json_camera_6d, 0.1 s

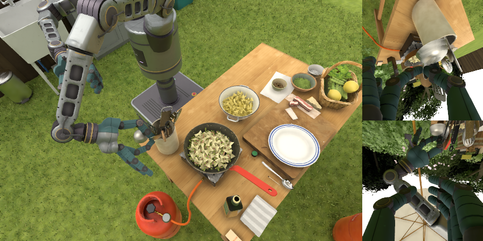R -410 -142 881, 62 62 -48, 78 -57 27, 35, tips 0 -33 232, 37 30 235, 0 30 235, -37 30 235. L -143 88 941, 85 15 50, 5 -98 21, 0, tips 0 15 229, 37 -147 220, 0 -9 231, -37 -147 220. Camera 1091, -10 -54 -84
{"right": {"position": [-0.410, -0.142, 0.881], "rotation": [0.102, 0.538, 0.837, 0.777, -0.569, 0.271], "gripper": 0.035, "thumb": [0.000, -0.033, 0.232], "index": [0.037, 0.030, 0.235], "middle": [0.000, 0.030, 0.235], "ring": [-0.037, 0.030, 0.235]}, "left": {"position": [-0.143, 0.088, 0.941], "rotation": [-0.518, 0.155, 0.841, 0.049, -0.977, 0.210], "gripper": 0.000, "thumb": [0.000, 0.015, 0.229], "index": [0.037, -0.147, 0.220], "middle": [0.000, -0.009, 0.231], "ring": [-0.037, -0.147, 0.220]}}

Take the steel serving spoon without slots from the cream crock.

{"right": {"position": [-0.410, -0.142, 0.881], "rotation": [0.102, 0.538, 0.837, 0.777, -0.569, 0.271], "gripper": 0.035, "thumb": [0.000, -0.033, 0.232], "index": [0.037, 0.031, 0.234], "middle": [0.000, 0.031, 0.234], "ring": [-0.037, 0.031, 0.234]}, "left": {"position": [-0.147, 0.087, 0.922], "rotation": [-0.518, 0.157, 0.841, 0.048, -0.976, 0.212], "gripper": 0.000, "thumb": [0.000, -0.006, 0.219], "index": [0.037, -0.136, 0.227], "middle": [0.000, 0.024, 0.213], "ring": [-0.037, -0.136, 0.227]}}
